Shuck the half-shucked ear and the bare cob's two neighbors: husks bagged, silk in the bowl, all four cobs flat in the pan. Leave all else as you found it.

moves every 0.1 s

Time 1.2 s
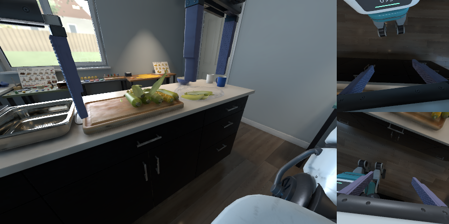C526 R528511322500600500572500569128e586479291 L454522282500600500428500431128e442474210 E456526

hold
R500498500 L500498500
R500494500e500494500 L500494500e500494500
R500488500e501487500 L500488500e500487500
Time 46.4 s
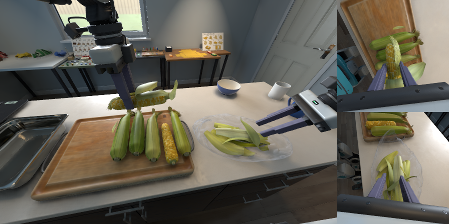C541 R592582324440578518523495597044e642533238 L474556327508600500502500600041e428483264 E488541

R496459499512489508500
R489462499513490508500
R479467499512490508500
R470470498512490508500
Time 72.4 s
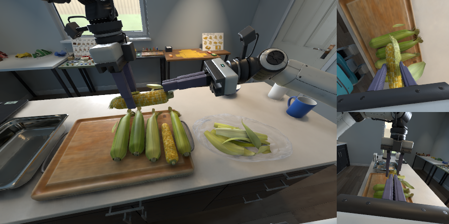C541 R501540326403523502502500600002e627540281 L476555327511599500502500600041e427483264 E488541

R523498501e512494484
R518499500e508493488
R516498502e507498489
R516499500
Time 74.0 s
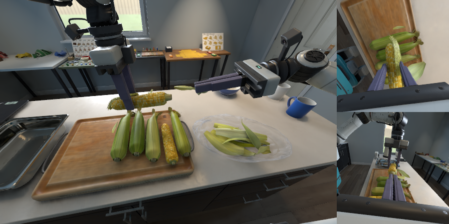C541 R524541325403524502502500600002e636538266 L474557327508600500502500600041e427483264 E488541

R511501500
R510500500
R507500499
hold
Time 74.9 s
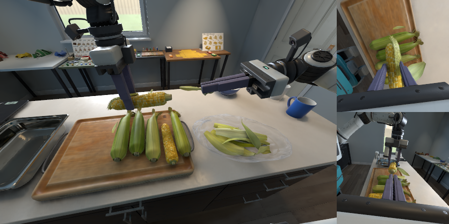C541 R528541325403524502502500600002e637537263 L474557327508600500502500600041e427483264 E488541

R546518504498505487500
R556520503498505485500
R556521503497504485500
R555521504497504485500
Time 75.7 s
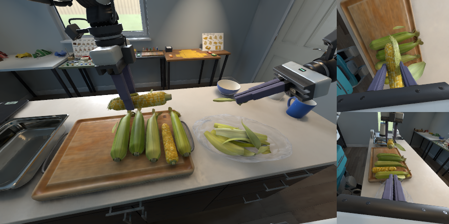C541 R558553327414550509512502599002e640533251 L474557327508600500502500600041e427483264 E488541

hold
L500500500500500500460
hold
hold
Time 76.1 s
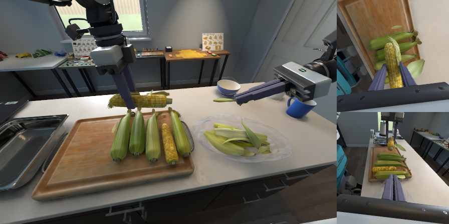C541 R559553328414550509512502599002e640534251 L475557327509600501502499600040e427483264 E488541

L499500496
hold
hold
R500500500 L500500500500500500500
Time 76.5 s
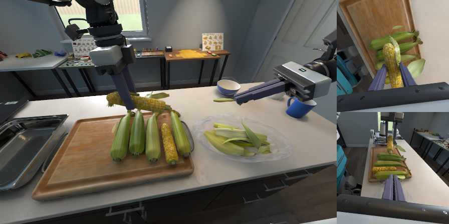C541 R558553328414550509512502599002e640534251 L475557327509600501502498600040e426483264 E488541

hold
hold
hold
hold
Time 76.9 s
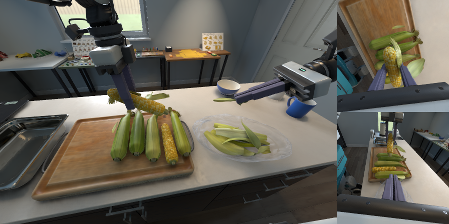C541 R558553328414550509512502599002e640534251 L475557327509600501502499600040e427483264 E488541

hold
L500500499500500500500
L500500500500500500500
hold
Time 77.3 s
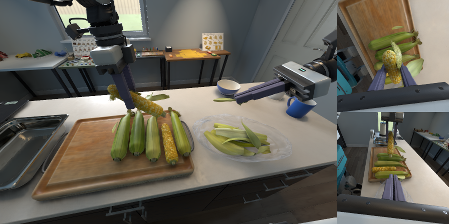C541 R559553328414550509512502599002e640534252 L474557328508600501502499600040e427484265 E488541

L502500501502500498500
hold
L500501501501500500500
hold
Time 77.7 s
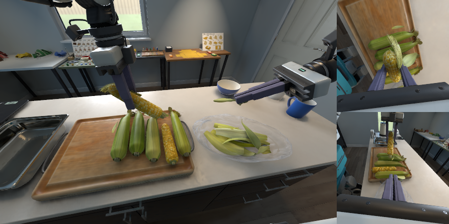C541 R558553328414550509512502599002e640534251 L475557328509600501502499600040e427484265 E488541

hold
hold
hold
R522507501499502493500 L485499496501511501500
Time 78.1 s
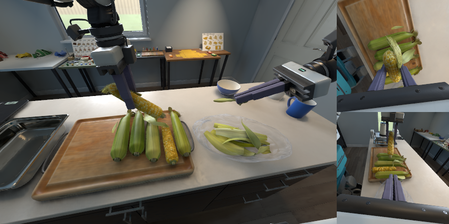C541 R559553328414551509512502599002e640534251 L474557328508600502504498600040e427484265 E488541

R543516503498505486500 L471499492502522503500
R500499499500500500500 L500500499500500500500
R492500497 L509501502
hold
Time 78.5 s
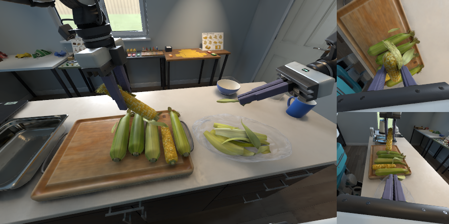C541 R561554328415552509512502599002e640534251 L469557327509600503516496599040e420484262 E488541

L498500498500500500500
hold
hold
hold
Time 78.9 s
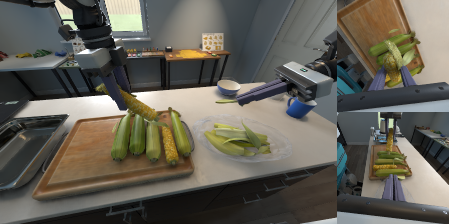C541 R560554327415552509512502599002e640534251 L469557327510599504516494599039e421484262 E488541

R502500500 L502499501
hold
R500500500 L499500499
R501501500
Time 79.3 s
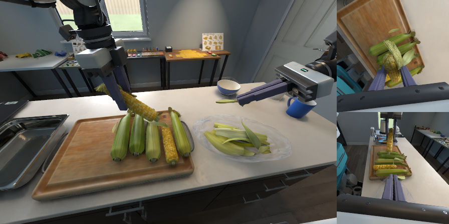C541 R561554327415552509512502599002e640534251 L469557327510599504516495599039e421484262 E488541

R512507501500502497500 L500499500
R526514502499504493500
R533518502499504492500
R533518502499504492500
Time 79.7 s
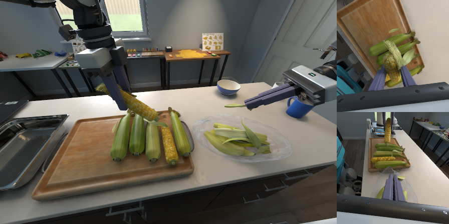C541 R572560328421560512517502599002e641533248 L470557327510599504516494599039e421484262 E488541

R531520503499504491500
R530522502499504491500
R534528502499505491500
R500500500500500500500 L500500500500500500500
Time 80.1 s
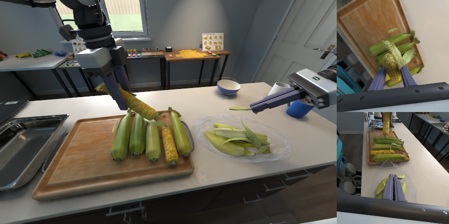C541 R577563329424564514519501598002e641532246 L470557327510599505516494598040e421484262 E488541

hold
hold
hold
hold
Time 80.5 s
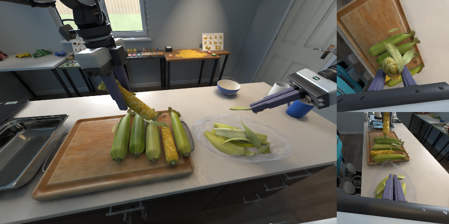C541 R577563329424564513518501598002e641532246 L470557327510599504517494598040e421484262 E488541

hold
R500500500500500500500 L500499500500500500500
hold
L501498501
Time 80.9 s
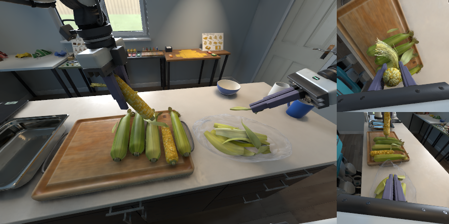C541 R576563329424564513518501598002e641532247 L470557328510599505516493598040e421484262 E488541

hold
hold
hold
L499499499499500501500
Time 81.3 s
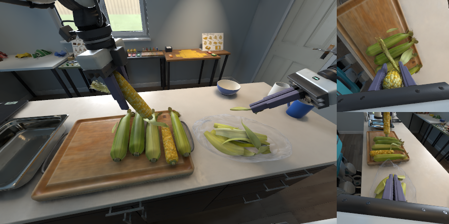C541 R577563329424564513519501598002e641532246 L470557328511599505516493598039e420484262 E488541

hold
L500500500500500500500
hold
hold
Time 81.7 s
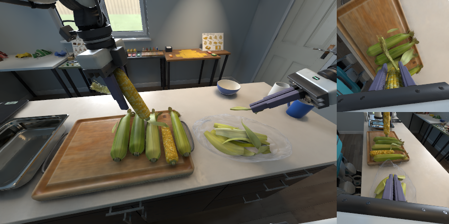C541 R577563329424564513518501598002e641532247 L470557328510599505516493599035e421484262 E488541

L500500500500500500500
L500500501500500500500
hold
hold
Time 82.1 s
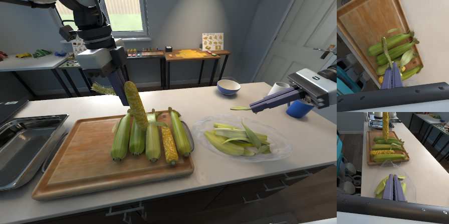C541 R577563329424564513518501598002e641532247 L470557328510599505516493599000e421484262 E488541

hold
hold
L500500499
L500500499
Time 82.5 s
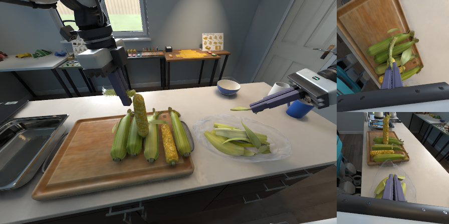C541 R577563329424564513518501598002e641532247 L470557328510599505516494599000e421484263 E488541

hold
hold
hold
hold
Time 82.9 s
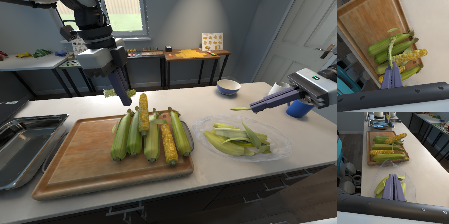C541 R577563329424564513518501598002e641532247 L470557328510599505516494599000e421484263 E488541

hold
hold
hold
hold
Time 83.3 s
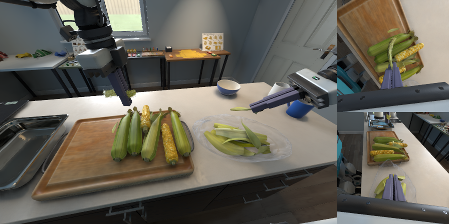C541 R577563329424564513518501598002e641532247 L470557328510599505516494599000e421484263 E488541

R510511500500502497500
R521523500499503494500
R529532501499505493500
R534538502498506492500
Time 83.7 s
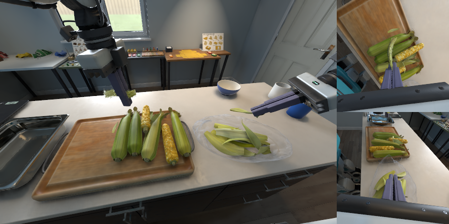C541 R580568328427567515520499598003e641532245 L470557328510599505516494599000e421484262 E488541

R536545503497507492500
R538551503497507491540 L500500500
R539561502496507491540 L501500500
R540569501495508491540
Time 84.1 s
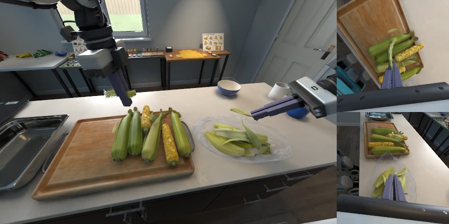C541 R581571328429569517520497598004e641531243 L470558328510599505516494599000e421484262 E488541

R539569501495508491540
R539569501
hold
hold
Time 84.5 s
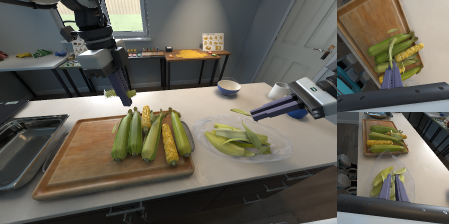C541 R582573329430569519521494598015e642530242 L470558328510599505516494599000e421484262 E488541

R536565497
hold
R500499499500500500500 B500500500
R498496495498499501500
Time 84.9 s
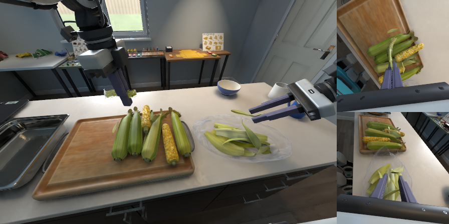C541 R584575331432570521522492597043e642530242 L470558328511599505515494599000e422484263 E488541

hold
hold
R497494501
L501496500
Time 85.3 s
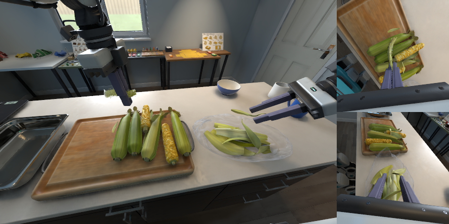C541 R583573330431569520521493597044e641530242 L470557328510599505516494599000e421484263 E488541

hold
hold
hold
hold
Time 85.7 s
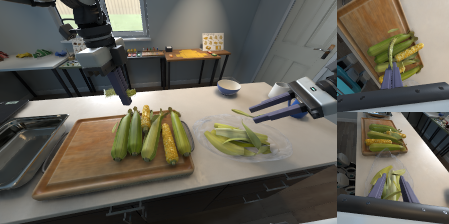C541 R582573330431569520521493597044e641531242 L470557328510599505516494599000e421484262 E488541

hold
R501501499 L501502500
hold
L501502500
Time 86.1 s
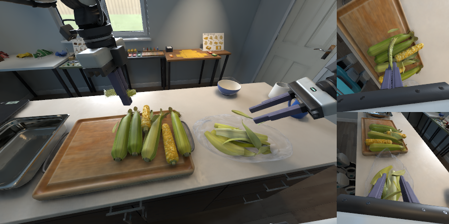C541 R583573330431569520521493597044e641530242 L470557328510599505516494599000e421484263 E488541

hold
hold
hold
hold
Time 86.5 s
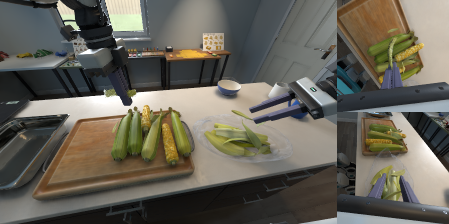C541 R583573330431569520521493597044e641530242 L470557328510599505516494599000e421484263 E488541

hold
hold
hold
hold
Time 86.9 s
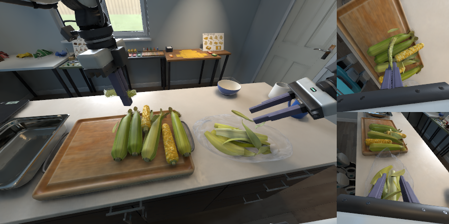C541 R583573330431569520521493597044e641530242 L470557328510599505516494599000e421484263 E488541

hold
hold
hold
hold
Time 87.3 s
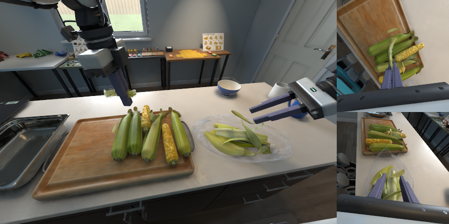C541 R583573330431569520521493597044e641530242 L470557328510599505516494599000e421484263 E488541

hold
hold
hold
hold
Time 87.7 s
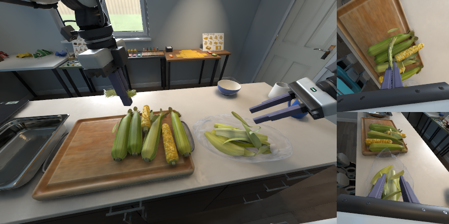C541 R583573330431569520521493597044e641530242 L470557328510599505516494599000e421484263 E488541

hold
hold
hold
hold
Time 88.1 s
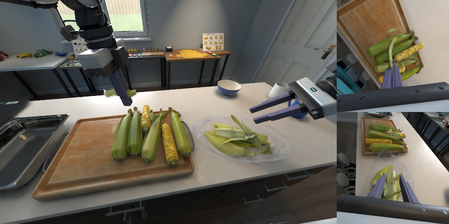C541 R583573330431569520521493597044e641530242 L470557328510599505516494599000e421484263 E488541

hold
hold
hold
hold
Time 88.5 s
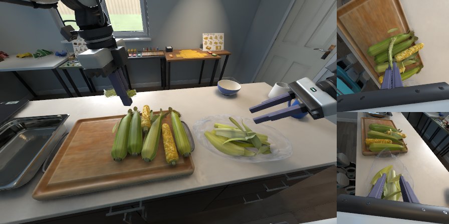C541 R583573330431569520521493597044e641530242 L470557328510599505516494599000e421484263 E488541

hold
hold
hold
hold
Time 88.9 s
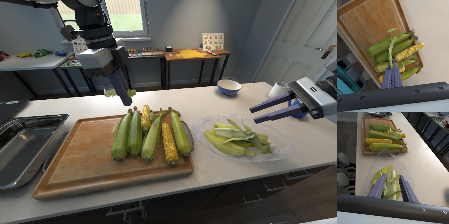C541 R583573330431569520521493597044e641530242 L470557328510599505516494599000e421484263 E488541

hold
hold
hold
hold
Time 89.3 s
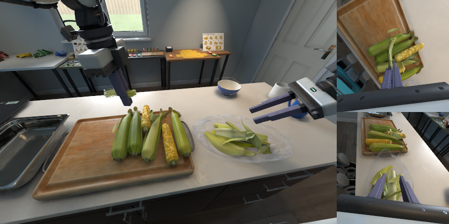C541 R583573330431569520521493597044e641530242 L470557328510599505516494599000e421484263 E488541

hold
hold
hold
hold
R500497500500500501500
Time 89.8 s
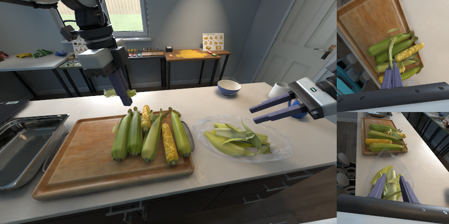C541 R583573330431569520521493597044e641530242 L470557328510599505516494599000e421484263 E488541

R499478500501499506500
R496459500501498511500
R482458499501498512500
R466466498501498511500
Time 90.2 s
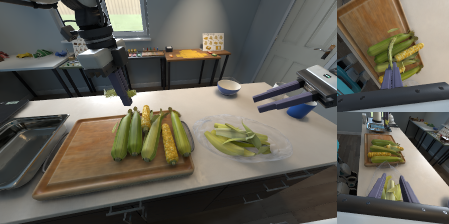C541 R577558330421558520520494598044e641531243 L470557328510599505516494599000e421484263 E488541

R456478498500499509500
R452487498500499507500
R451491498501499506500
R450492497501499506500
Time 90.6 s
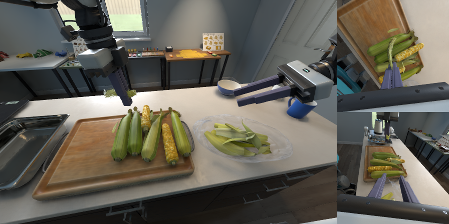C541 R556552329415550518519496598044e641532247 L470557328510599505516494599000e421484263 E488541

R451492497500499506500
R451493497500499506500
R451493498501500506500
R451493498501500506500
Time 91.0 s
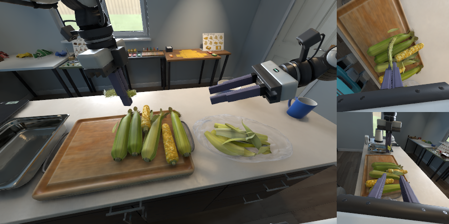C541 R534548327411542518518497598044e639535255 L470557328510599505516494599000e421484263 E488541

R451492497500499505500
R451492497500499505500
R451492498501499506500
R451492498501500506500e485506532
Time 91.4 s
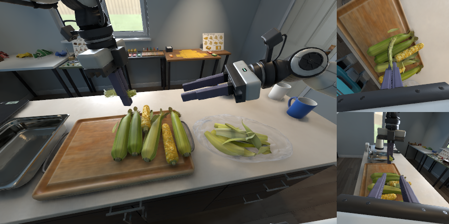C541 R512545326408534516517498599044e634539269 L470557328510599505516494599000e421484263 E488541

R451493497500500506500e480503534
R451492497501499505500e476503536
R451493498501499505500e474501535
R455493498500500505500
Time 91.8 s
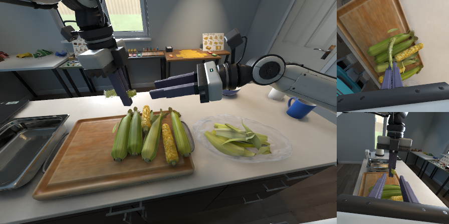C541 R490542325405527515515499599044e624541285 L470558328510599505516494599000e421484263 E488541

R473496499500500503500
R492499500
hold
hold
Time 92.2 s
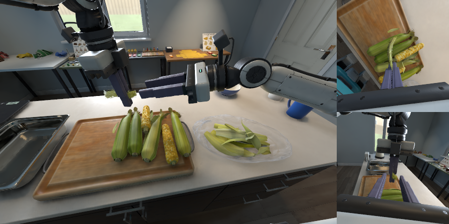C541 R486541325404525515515499599044e619541290 L470558328510599505516494599000e421484263 E488541

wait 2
R500501501
hold
R500501501
hold
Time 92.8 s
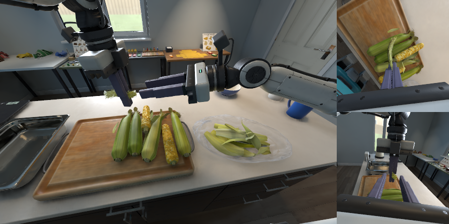C541 R486542325404525515515499599044e619541290 L470558328510599505516494599000e421484263 E488541

hold
hold
R496504501500501503514
R492509502500501505500
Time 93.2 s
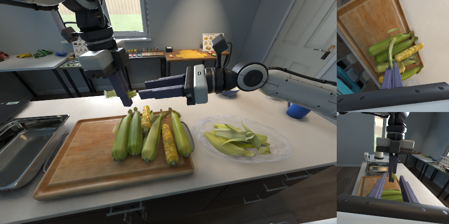C541 R485543325404523516516499599044e619542290 L470558328510599505516494599000e421484263 E488541

R490511503500500505500
R490510504500500505500
R487509503501501504500
R485507503501501503500
